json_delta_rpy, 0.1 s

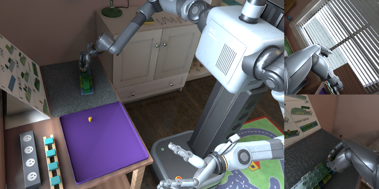R 583 -466 60, 36 30 -89, 36 -92 -16, 2, tips 16 32 123, 24 56 124, 6 45 63, -14 43 56. L 497 321 297, 78 -62 3, -62 -78 8, 96, tips 17 13 122, 29 -106 123, 6 -107 125, -18 -107 121. Base. Camera 732 543 849, -34 -63 -70, -92 38 10

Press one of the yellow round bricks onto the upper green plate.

{"right": {"position": {"x": 0.8, "y": 0.0, "z": 4.7}, "grip": 0.00}}
